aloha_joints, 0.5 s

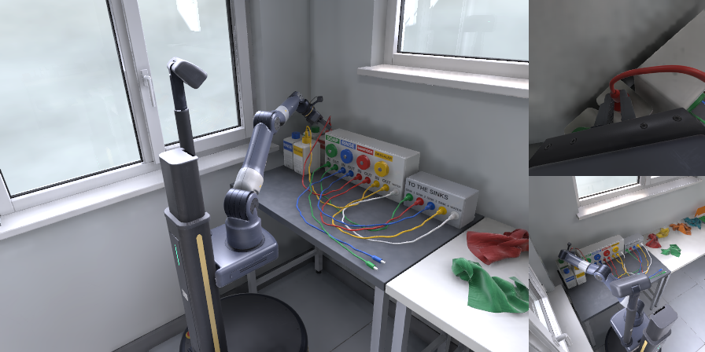R joints -29 53 30 -42 72 -117, 739 211 213, 65 -37 -67, -49 -87 0, 14. Torso joints 369. Base. Camera -585 -1111 812, 51 75 -42, 81 -59 -6
[-0.500, 0.917, 0.527, -0.728, 1.258, -2.049, 0.13, 0.369, 0.000, 0.000, 0.000]

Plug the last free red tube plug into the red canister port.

[-0.494, 0.925, 0.537, -0.709, 1.252, -2.049, 0.00, 0.369, 0.000, 0.000, 0.000]
